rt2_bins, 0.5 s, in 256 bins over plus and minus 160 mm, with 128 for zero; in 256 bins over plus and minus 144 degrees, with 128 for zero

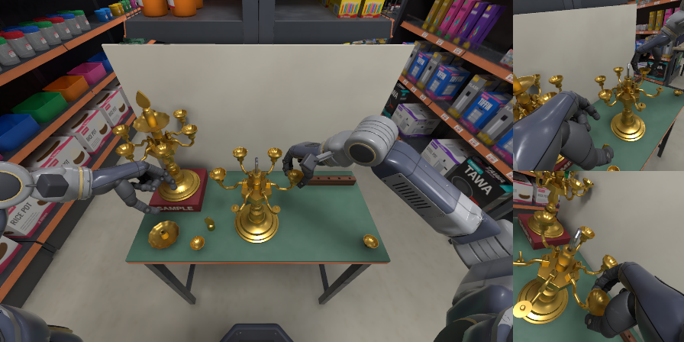R 483 -105 252, 0 11 -99, 87 49 6, 34, tips 15 21 125, 24 68 125, 6 70 126, -10 41 65, -21 39 58. L 386 212 292, -6 -52 -85, -90 40 -18, 32, tips 15 -14 124, 15 -79 125, 6 -43 74, -10 -40 66, -21 -39 59. Base. Head 0 47. Camera 113 1 673, 68 0 -73, 0 -100 0

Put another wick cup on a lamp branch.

0 128 128 128 128 128 128 87 128 119 128 128 141 128 128 139 128 128 128 129 128 128 129 128 128 128 128 128 128 170 128 128 128 128 128 128 128 128 128 128 128 128 128 128 128 128 128 128 128 128
